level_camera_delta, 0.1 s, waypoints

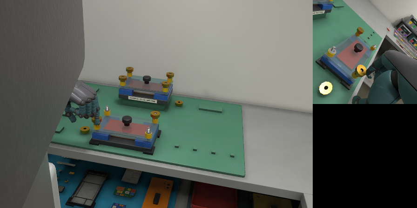R -174 447 727, 0 100 1, 99 0 -13, 27, tips 15 20 122, 14 87 122, 7 36 86, -8 31 78, -18 32 70. Base. Camera 536, 3 47 88, 100 -5 0

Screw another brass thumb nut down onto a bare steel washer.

R490500510499501500487t500500500i501493501m500499499r500499499l501499499 B500500500
